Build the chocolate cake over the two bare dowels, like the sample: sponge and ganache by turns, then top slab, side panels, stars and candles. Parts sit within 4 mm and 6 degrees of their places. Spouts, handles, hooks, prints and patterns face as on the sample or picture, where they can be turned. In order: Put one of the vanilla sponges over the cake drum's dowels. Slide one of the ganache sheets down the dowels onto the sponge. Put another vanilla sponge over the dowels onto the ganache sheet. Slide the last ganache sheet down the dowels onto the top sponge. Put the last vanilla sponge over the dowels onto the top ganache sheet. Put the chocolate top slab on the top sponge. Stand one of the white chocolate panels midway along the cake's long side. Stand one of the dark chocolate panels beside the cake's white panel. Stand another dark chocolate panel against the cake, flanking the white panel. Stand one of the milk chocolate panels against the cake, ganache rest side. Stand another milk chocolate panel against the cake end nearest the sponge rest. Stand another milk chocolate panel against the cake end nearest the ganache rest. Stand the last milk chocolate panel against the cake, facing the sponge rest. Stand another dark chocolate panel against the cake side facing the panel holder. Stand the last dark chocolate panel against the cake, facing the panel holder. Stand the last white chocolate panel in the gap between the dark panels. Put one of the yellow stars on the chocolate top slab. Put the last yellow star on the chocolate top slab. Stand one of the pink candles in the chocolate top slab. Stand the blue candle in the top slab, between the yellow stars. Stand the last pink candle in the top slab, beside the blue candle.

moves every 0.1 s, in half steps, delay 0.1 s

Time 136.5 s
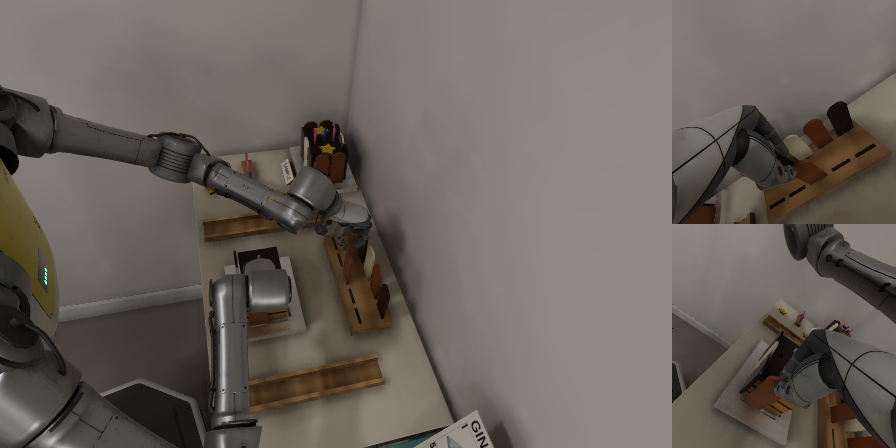C549 R472734396499600505475495597000t517543634i518558635m507549568r489546560e472699284 L528731434500600500403500475009t516467635i517432636m507453580r489457571e420690460

R494504509t504533484
R494506509499498498500t504533484
R496506505t504533484
R497508502t504533484
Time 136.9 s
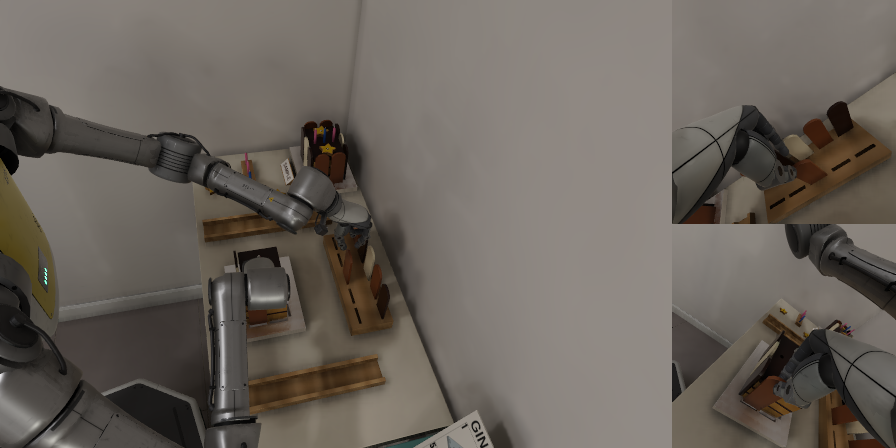C549 R472735398499600504474496597000t517543634i518558635m507549568r489546560e472700286 L528731434500600500403500475009t516467635i517432636m507453580r489457571e420690460

R497508500t504533483
R497508500t504533483
R497506500t504533484
Rt504533484
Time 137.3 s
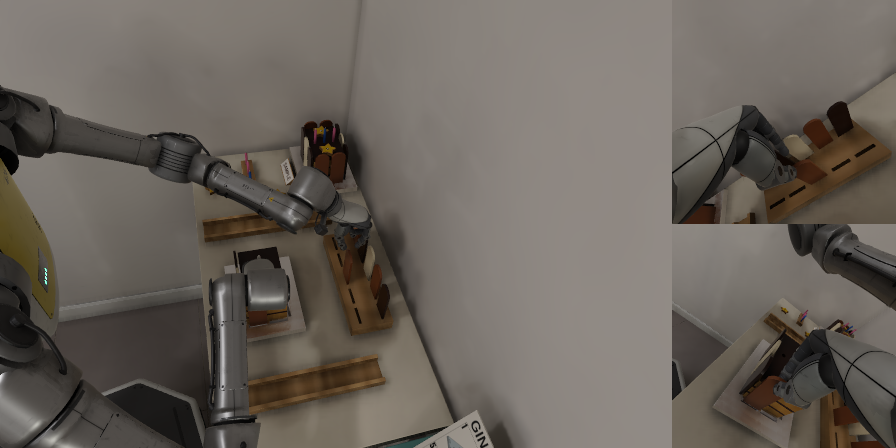C549 R472737398500600504474496597000t517543634i518558635m507549568r489546560e471701286 L527731434500600500403500475009t516467635i517432636m507453580r489457571e420690460

Rt504532484
Rt504532484
Rt504532484
R496502501t504532484
R496494501t504532484
R496492501t504533484
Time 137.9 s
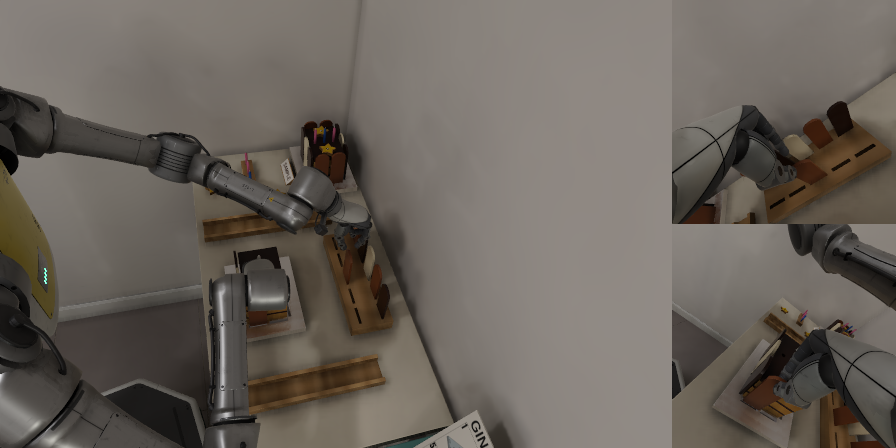C549 R472737398499600504474496597000t517543634i518558635m507549568r489546560e471701286 L528731434500600500403500475009t516467635i517432636m507453580r489457571e420690460

Rt504533484
Rt504533484
Rt504533484
R497502500t504533484
R498508501t504533484
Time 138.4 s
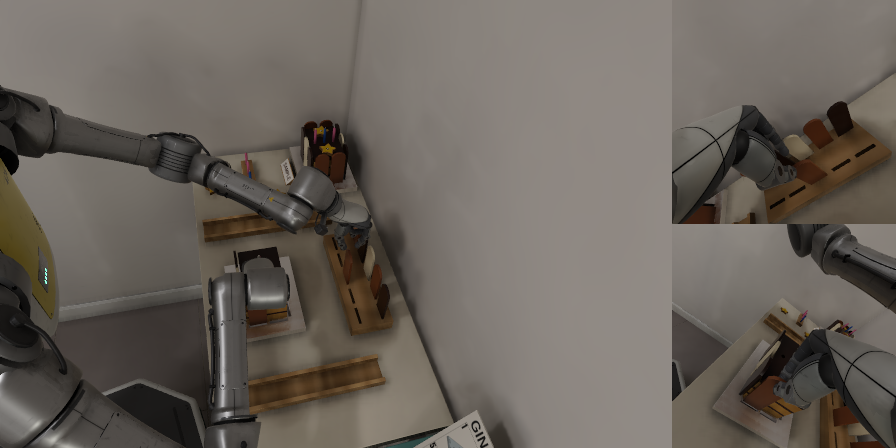C549 R472736398499600504474496597000t517543634i518558635m507549568r489546560e471701286 L528731434500600500403500475009t516467635i517432636m507453580r489457571e420690460

R497508502t504533484
Rt504533484
Rt504533484
Rt504533484
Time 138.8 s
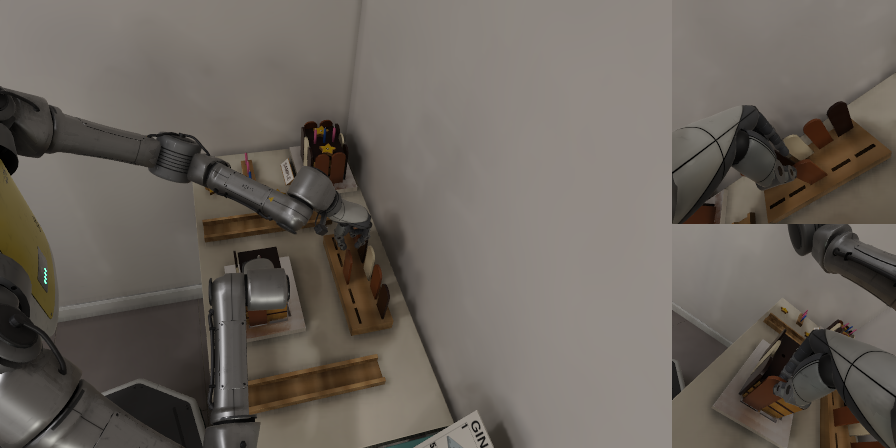C549 R472737398500600504474496597000t517543634i518558635m507549568r489546560e471701286 L527731434500600500403500475009t516467635i517432636m507453580r489457571e420690460

Rt504533484
R497500500t504533484
R497494500t504533484
R496492498t504533484
R498492497t504533484
R498496497t504533484
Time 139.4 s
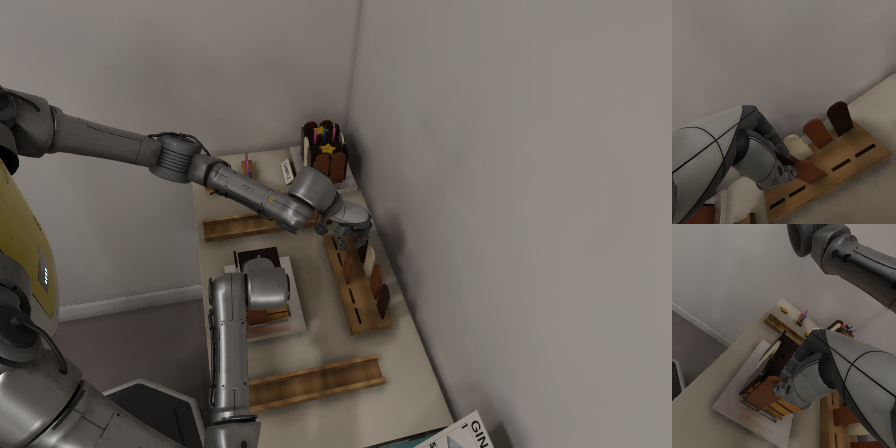C549 R472736397499600504474496597000t517543634i518558635m507549568r489546560e472700286 L528731434500600500403500475009t516467635i517432636m507453580r489457571e420690460

R497500500t504533484
R497504500t504533484
R497508500t504533484
R497508500t504533484
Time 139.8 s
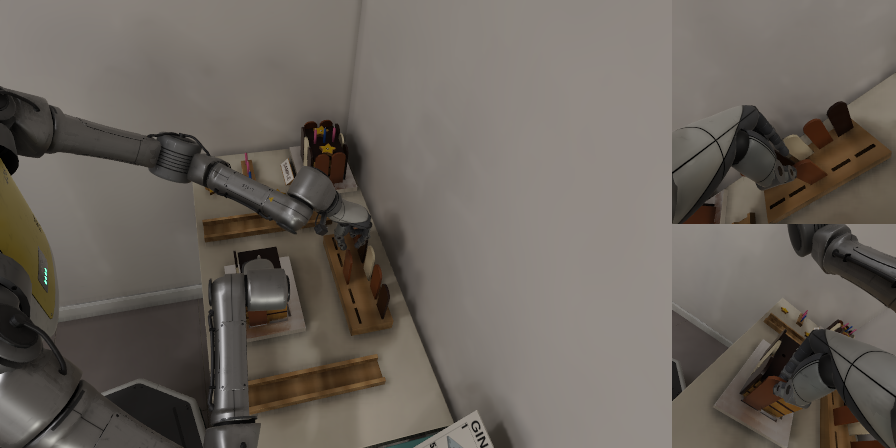C549 R472737397499600504474496597000t517543634i518558635m507549568r489546560e471701286 L528731434500600500403500475009t516467635i517432636m507453580r489457571e420690460

Rt504533484
Rt504533484
Rt504533484
Rt504533484
R498500501t504533484 L497502500
R498506501498500501500t504533484 L497510500
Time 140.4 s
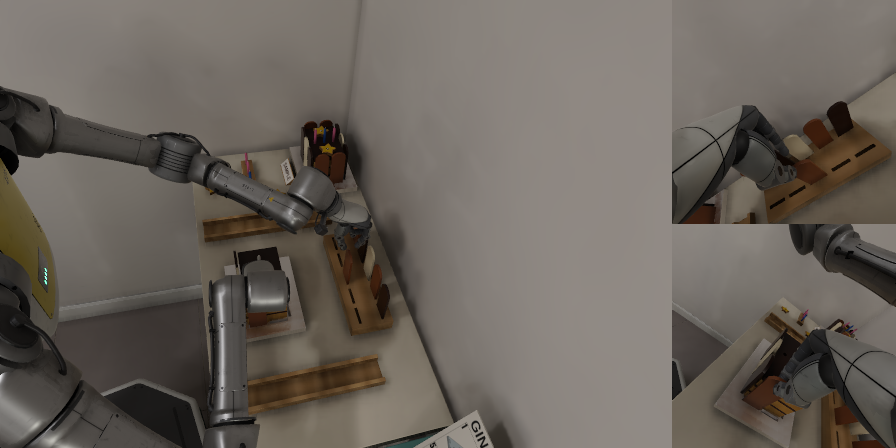C549 R472738397499600504474496597000t517543634i518558635m507549568r489546560e471701286 L528731434500600500403500475009t516467635i517432636m507453580r489457571e420690460

R497510500497500500500t504533484 L497522500
R496510501t504533484 L497534500
R496508501t501517494i503483493 L496536501t501497500i500501500
Rt500501500i500499500 L496528501t501492498i501506498
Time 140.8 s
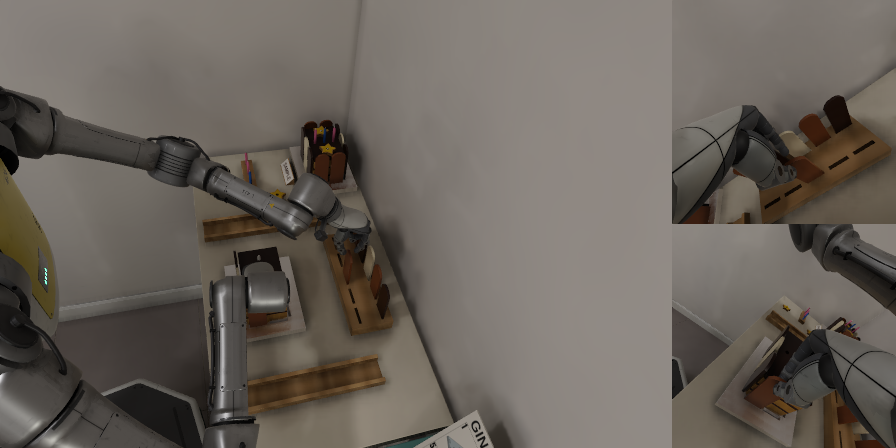C549 R472740397499600503474497597000t517542634i518558635m507549568r489546560e470701286 L527738434500600500403500475008t516467635i517432636m507453580r489457571e419692458

R498498501t500499500i500501500 L498514501t501497500i500502500
L497504500t500496499i500503499
Rt500500499i500500499 L497500500t501491497i501508498m500500498r500499498
Rt500500499i500501499 Lt500499500i500501500m500500501r500500501
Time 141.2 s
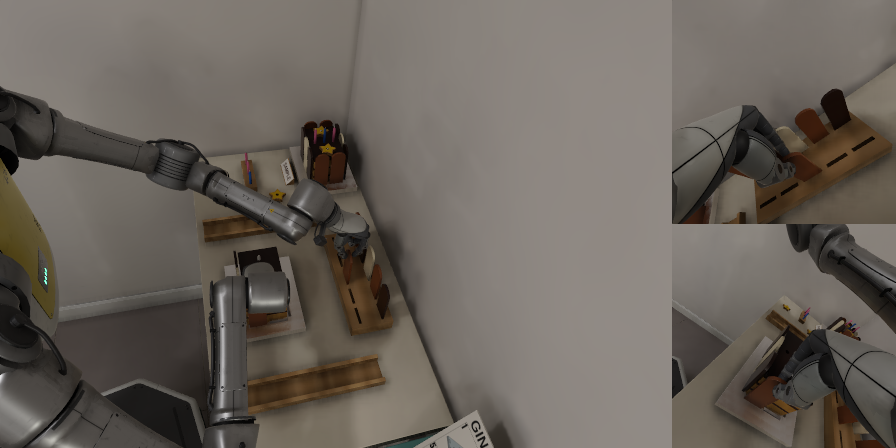C549 R472740397499600503474497597000t517540634i518560635m507549568r489546560e471701286 L528740434500600500403500475000t517460633i517438634m507453579r489457571e419693457

Rt499496499i499505499m500500501 Lt500499501i500500501m500500501r500500501
Rt499494500i499507500m500501504r500498505 Lt500497499i501503499m500500501r500500501
Rm500498507r500497507 Lt502481493i503518493m500500497r500500497
Rt500498501i500503501m500499504r500497507 Lt504469485i506529485
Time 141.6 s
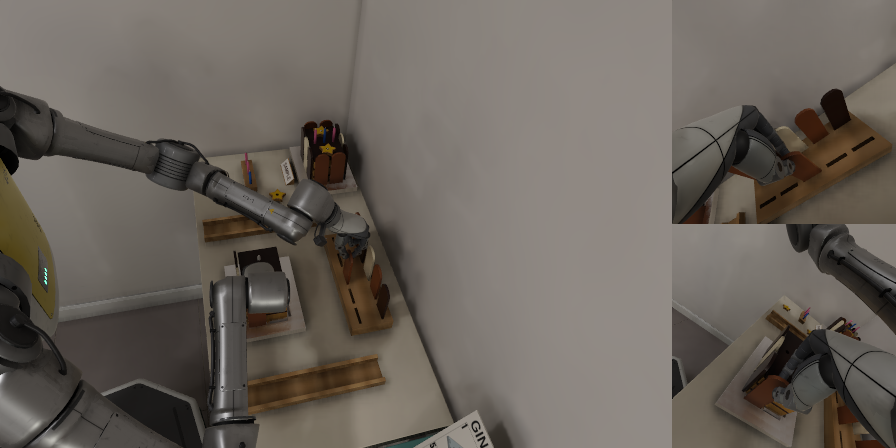C549 R472740397499600503474497597006t516535634i517566635m507549572r489544564e471701286 L528740434500600500403500475000t517457633i518440634m507453579r489456571e419693457

Rm500499507r500499506 Lt503470485i505529485m500500496r500500497
Rm500500506r500500504 Lt503470485m500500497r500500497
Lt503471485m500500497r500500497
Rr500500502 L496498501500502500500t503471486i505528485m500500497r500500497
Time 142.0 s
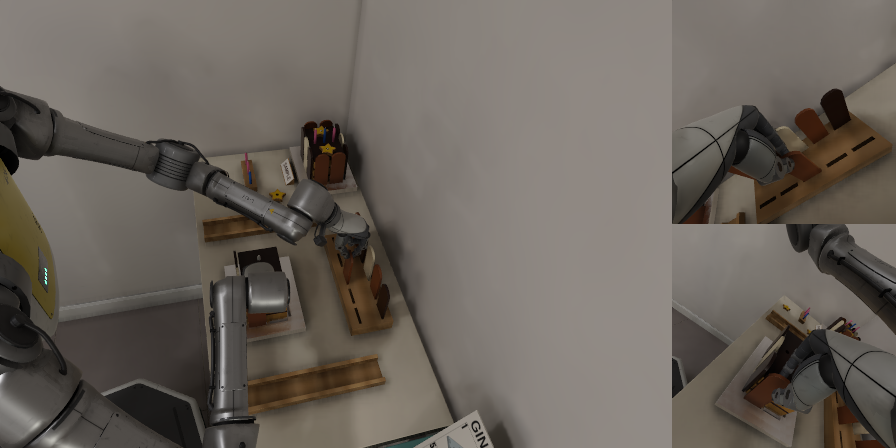C549 R472740397499600503474497597006t516535634i517567635m507547579r489543570e471701286 L528740434500600500403500475000t518456633i519440634m507453575r489456566e419693457

Rm500500501r500500501 Lt503471486m500500497r500499497
Lt503471486m500500497r500499497
Lt503471486m500500497r500499497
Lt503471486m500500497
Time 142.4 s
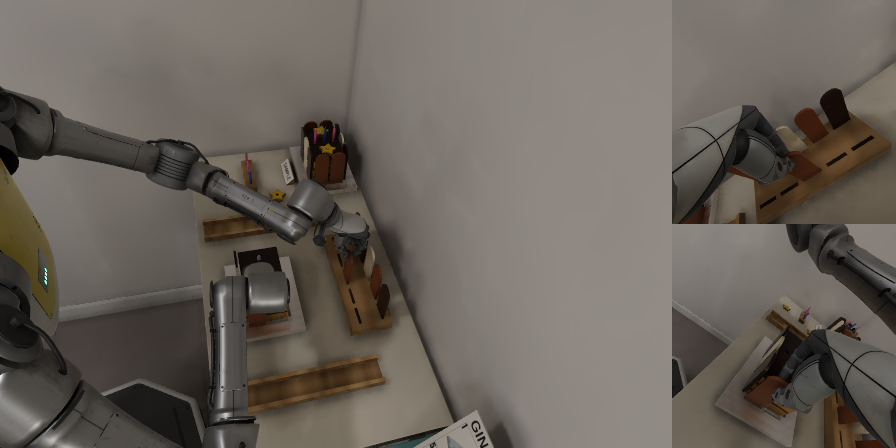C549 R472740397499600503474497597006t516535634i517567635m507547580r489543571e471701286 L527740434500600500403500475000t518456633i518440634m507453571r489455562e418693457

Lt503471486m500500497r500499498
Lt503471486m500499497
L498494501t503471486r500498499
R495498503 L498484501t503471486
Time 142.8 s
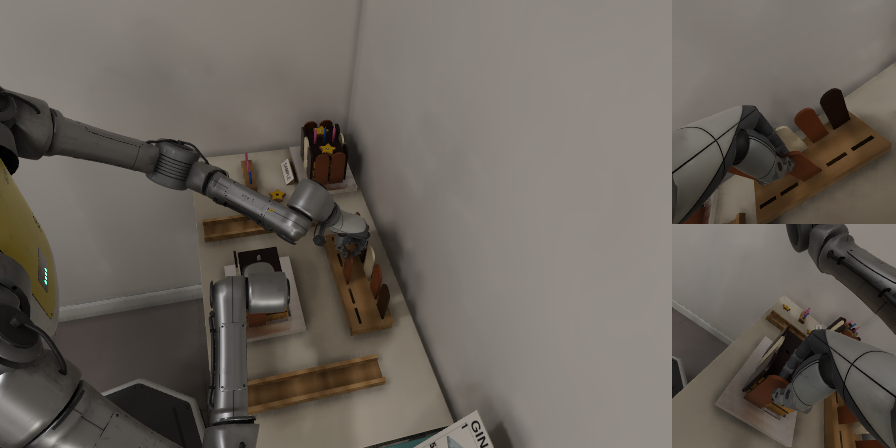C549 R472740397499600503474497597006t516535634i517567635m507547580r489543571e471701286 L527740434500600500403500475000t518456633i518440634m507452568r489454561e418693457

R495494506 L497472500t503471486
R496484505 L496456501t503471486e508482511
R497472502 L492448503t503471486e505478518
R503458500 L480458507500506500500t503471486
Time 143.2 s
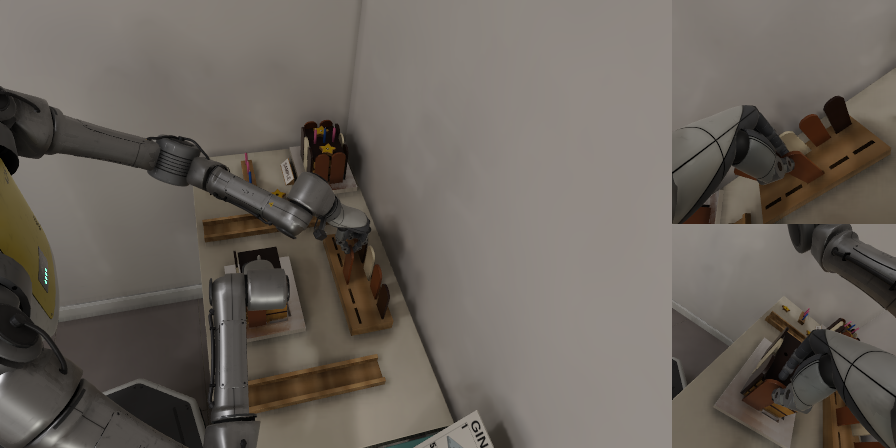C549 R472737398499600503475497597006t516535634i517567635m507547580r489543571e472701287 L527732434500600500403500475000t518456633i518440634m507451568r489453560e419690460

R508446501498502501500t500498500i499501500 L466476511500514500500t503471486
R525450504498514501500 L455488519500524500500t503471486
R538464505499524498500 L450492523499532498500t503471486
R550472509499532498500i500501500 L448496524497536500500t503471486
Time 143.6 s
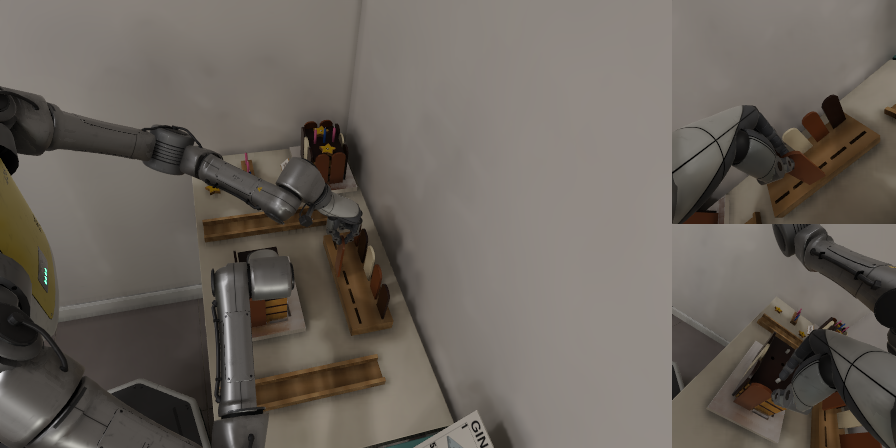C549 R477728399500600502483498599008t516533634i516568635m507547580r489543571e475697288 L519729438501600500400501491000t518456633i518440634m507451568r489453560e412690469

R557478508500536500500 L447498522497538500500t503471486
R563484507500536500500 L447498522499538498500t503471486
R563488507500536500500 L446498521499538498500t503471486
R565490508499536498500 L448498520498538501500t503471486
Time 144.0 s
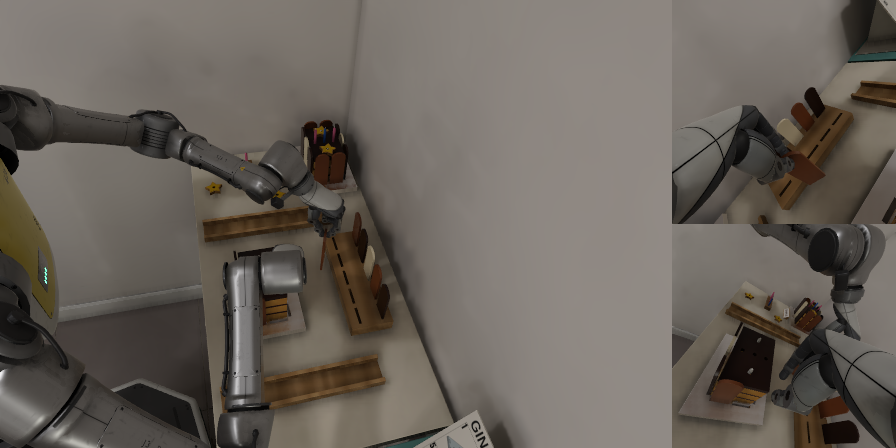C549 R491724400499600502510498599009t516533634i517568635m507547580r489543571e476697291 L508729442502600500402502519000t518456633i518440634m507451568r489453560e401688481

R565490508499538498500 L448500520498538501500t503471486
R566492507499538498500 L448502520497538500500t503471486
R566492507499538498500 L445502519497538500500t503471486i506529485
R566494507499536498500 L445500516497538500500t503471486
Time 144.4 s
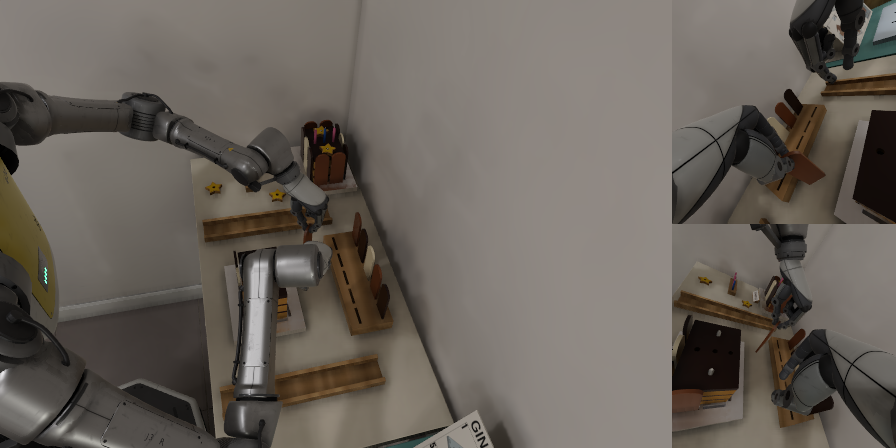C549 R505723402499600501537499593009t516533634i517568635m507547580r489543571e476698296 L497729446502600499411503545000t518456633i518440634m507451568r489453560e392683491

R566494507499536498500 L446500514498538501500t503471486
R567496504499538498500 L445502509500538500500t503471485
R567496504500538497500 L445502505499538498500t503471485e478468528
R567498504500538497500 L446504496497538500500t503471485
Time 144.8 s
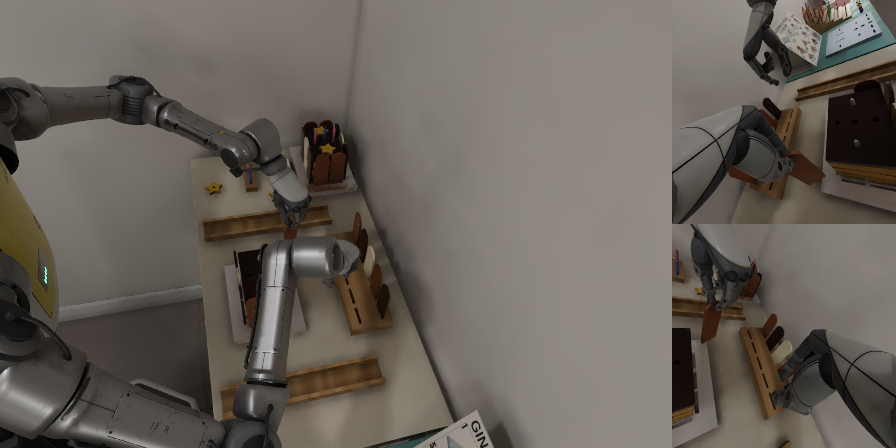C549 R520722404499600501560500580009t516533634i517568635m507547580r489543571e477698303 L486730449503600498426503568000t518456633i518441634m507452568r489453560e385677498

R567498504499536498500 L446504489498538501500t503471485
R565500508499536498500 L447504484498538501500t503471485
R564504514499538498500 L447504481498538501500t502472485
R561508521499538498500 L448506478500538500500t502472485i506529484
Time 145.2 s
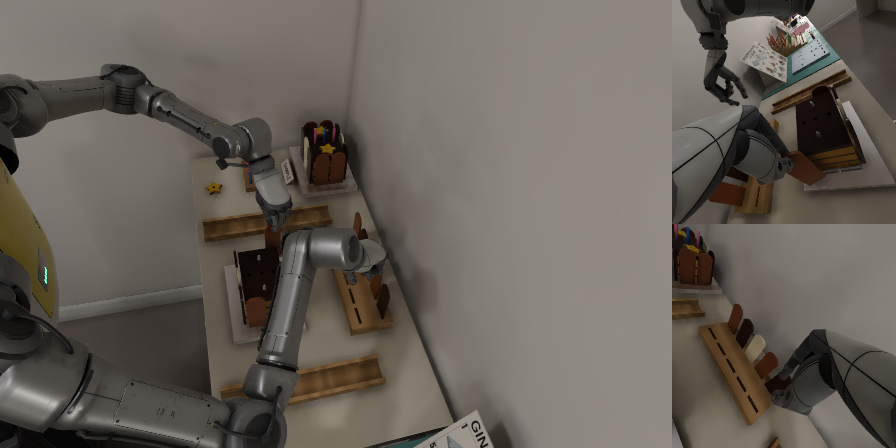C549 R534722406499600500580500560009t516533634i517568635m507547580r489543571e479697313 L475731446502600496448504585000t518456633i518440634m507452568r489453560e381673501

R555512530499536498500 L451508479500536500500t502472486
R544518542500536497500 L451508479498536501500t502472486
R532522549499536496500 L453506479498532501500t502472486
R519522551498532497500 L462504480500520500500t502471486
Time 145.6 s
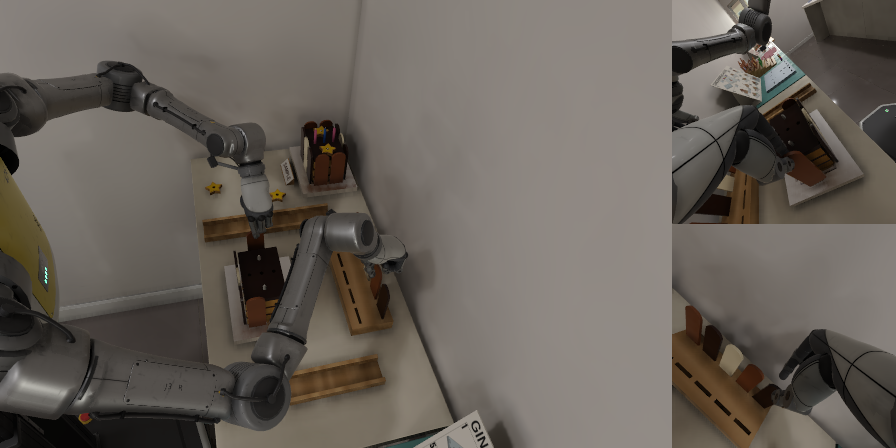C549 R544726414499600500593501537009t516533634i517568635m507547580r489543571e479695328 L465733442502600496471505596000t518456633i518441634m507452568r489453560e379673502

R508520546499524498500 L471504486500510500500t502471486
R501518536500514497500 L481502491t502471486
R498514526500506497500 Lt502471486
R498506514 Lt502471486
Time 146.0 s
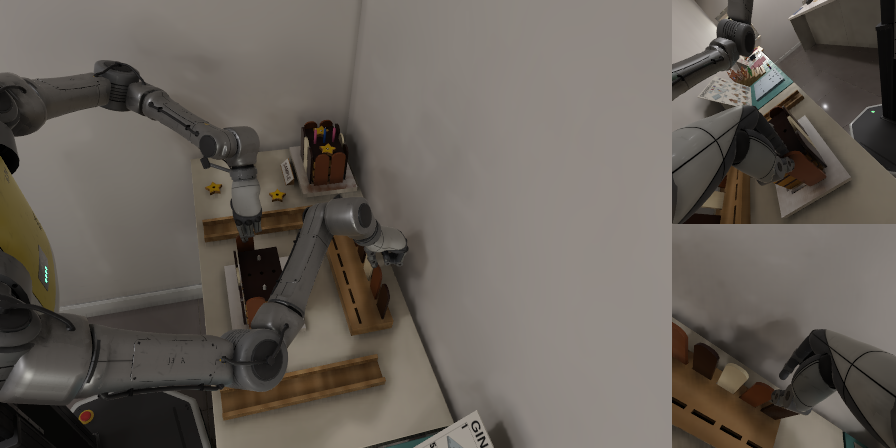C549 R546730423500600499597500525009t516533634i517568635m507547580r489543571e477693340 L461734440502600496475505597000t518456633i518441634m507452568r489453560e378673502

Lt502471486
Lt502471486
R498498497 Lt502471486
Lt502471486
Lt502471486
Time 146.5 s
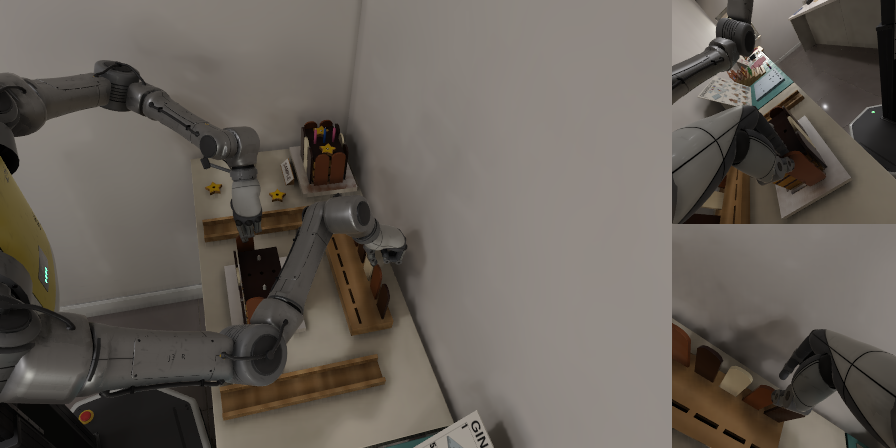C549 R546731424500600500597500525009t516533634i517568635m507547580r489543571e476693340 L461734440502600496475505597000t518456633i518441634m507452568r489453560e378673502

R499498496 L499498496t502471486
R500498493 L501498494t502471486
Lt502471486
Lt502471486
Lt502471486
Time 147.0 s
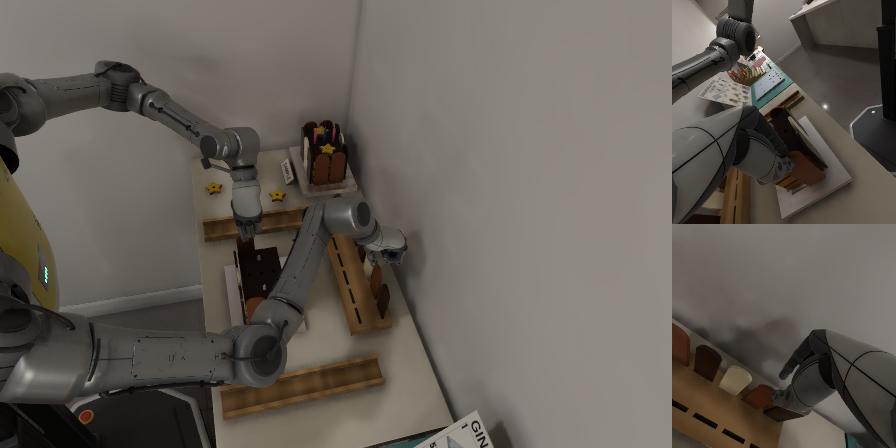C549 R546731423500600500597500525009t516533634i517568635m507547580r489543571e476693340 L461734440502600496475505597000t518456633i518441634m507452568r489453560e378673502

Lt502471486
Lt502471486
Lt502471486
Lt502471486
Lt502471486
Lt502472486
Lt502472486
Lt502471486
L499500496t502471486
L501502492t502472486
L502504489498498501500t502472486
L504504488t502472486
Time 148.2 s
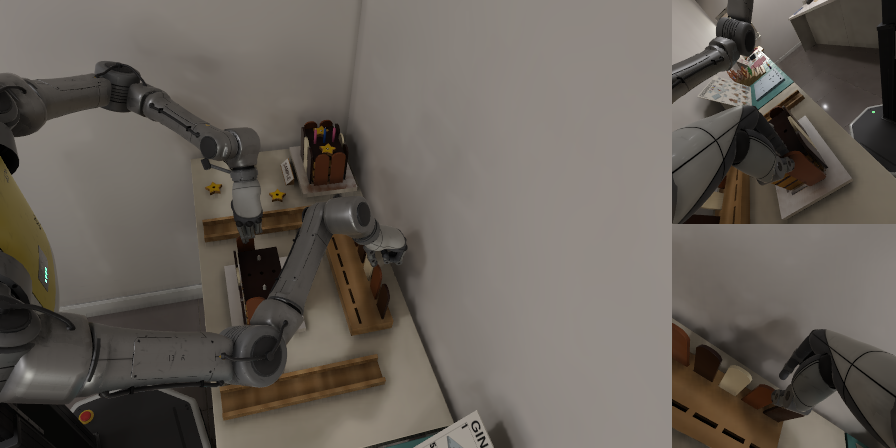C549 R546731423500600500597500525009t516533634i517568635m507547580r489543571e476693340 L461735439501600495475505597000t518456633i518441634m507452568r489453560e379674501

L503506490t502472486
L501506494t502472486
L498508497t502472486
L498508497t502472486
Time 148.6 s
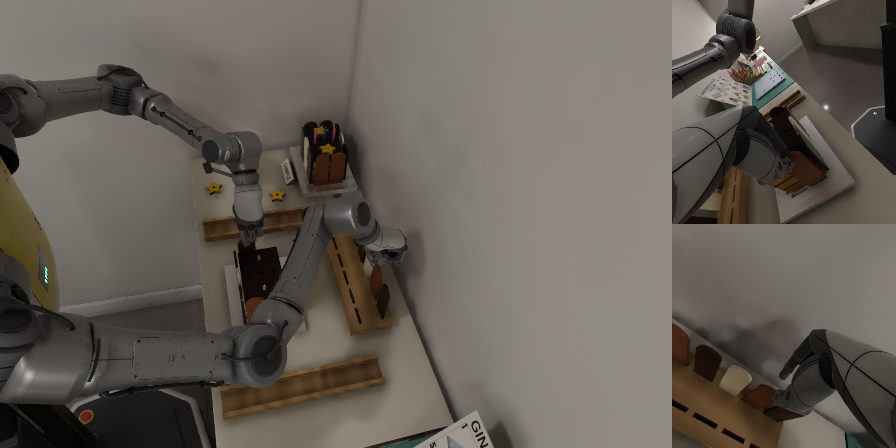C549 R546731423500600500597500525009t516533634i517568635m507547580r489543571e476693340 L462736438501600495474505597000t518456633i518441634m507452568r489453560e379675500

L498506497t502472486
L499502498t502472486
Lt502472486
Lt502472486
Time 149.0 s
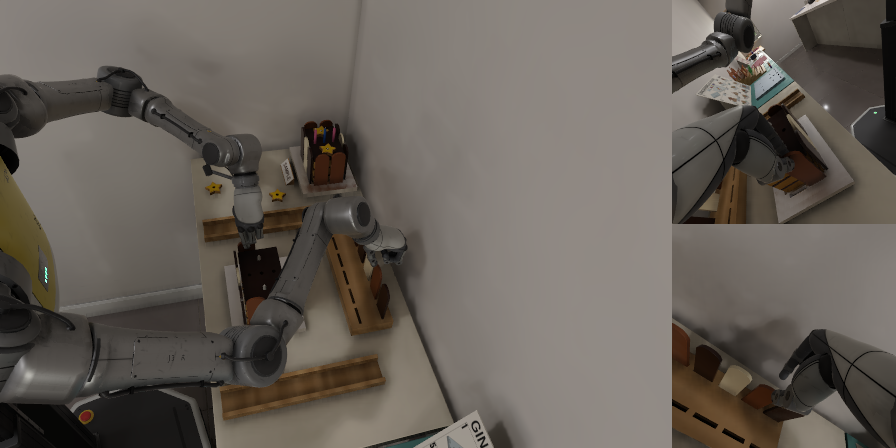C549 R546731423500600500597500525009t516533634i517568635m507547580r489543571e476693340 L462738438501600495474505597000t518456633i518441634m507452568r489453560e379676500

Lt502472486
R498502497 L498500497t502472486
R498510497 L498506497t502472486
R499522498 L499510496502500499500t502472486
R500534497 L499510496503500500500t502472486
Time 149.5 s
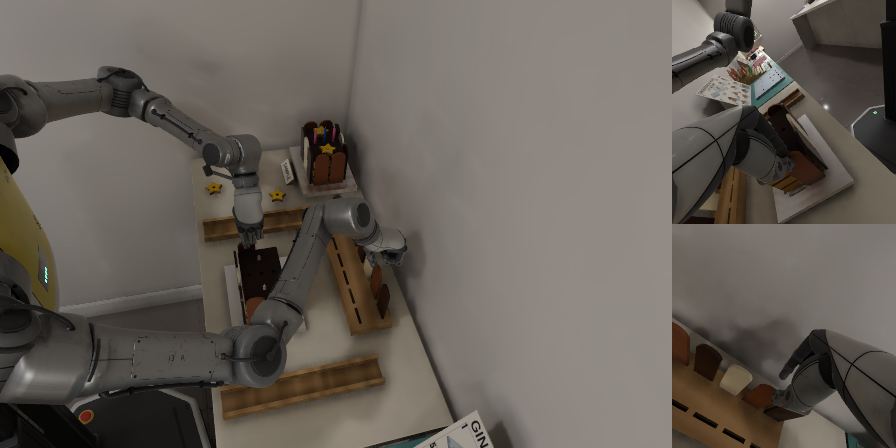C549 R546733423500600500597500525009t516533634i517568635m507547580r489543571e476693340 L462739438501600495474505597000t518456633i518441634m507452568r489453560e379676500

R499536496t501504500i500497500 L498508497t501485494i503516493
R498528497t500505499i500496499 L499502498t500499500i500501500
R498514497t501515496i502486496m500500498r500501498 Lt500501500i500499500
R498504497t500501500i500499500m500500501r500501500
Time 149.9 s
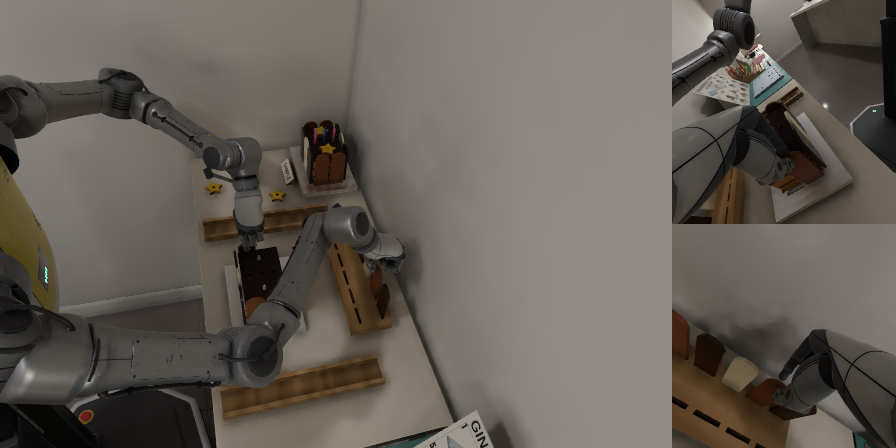C549 R546740423500600500597500525003t516537634i517565635m507547580r489543571e474695341 L462740438501600496474504597000t517458633i518439635m507451568r489453560e379677500

Rt500506498i501494498m500500499r500500499 Lt500500499i500500499
Rt501512496i502489496m500500497r500500497 Lt500501500i500499500
Rt502524489i504477489 Lt500502500i500498500
Rt503528487i505474487m500500497r500500497 Lt499503500i499497500
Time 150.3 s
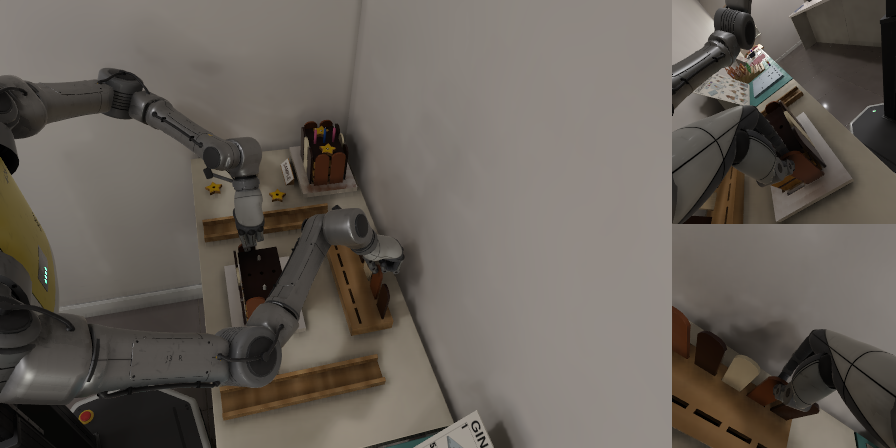C549 R546740423500600500597500525000t517542633i518560633m507547577r489544569e474695341 L462740438501600496474504597000t517459633i518438634m507451568r489453560e379677500

Rt503527487m500500497r500500497 Lt500502500i500498500
Rt503527487i504473486m500500497 Lt499504500i499498500m500500502r500502504
Rt503527487m500500497r500501497 Lt499503501i499499501m500501508r500501505
Rt503527487m500500497r500501497 Lt499503501i499499501m500501506r500501506
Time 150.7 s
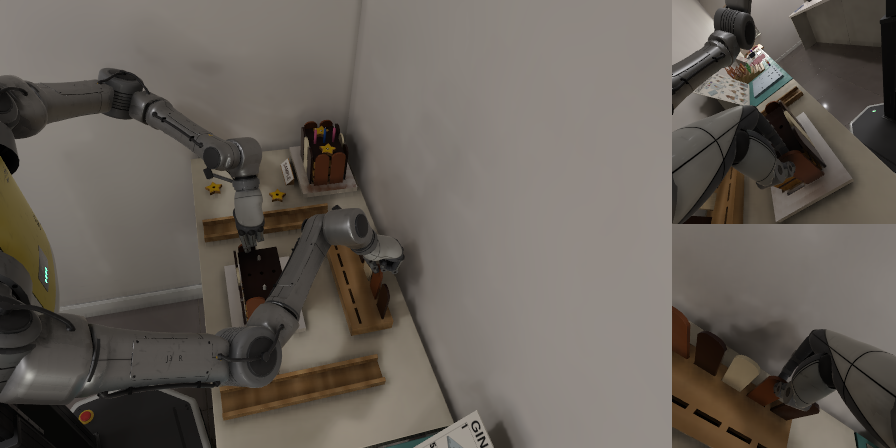C549 R546740423500600500597500525000t517543632i518559633m507547574r489544565e474695341 L462740438501600496474504597003t516463633i517435634m507452569r489454562e379677499

Rt503528486m500500497r500501497 Li500499501m499501508r500501506
Rt503528486i505474486m500500497r500501497 Lt500501500m499500506r500501505
Rt503528486m500500497 Lr500502504
Rt503528486m500501497r500501499 L499498496r500501502
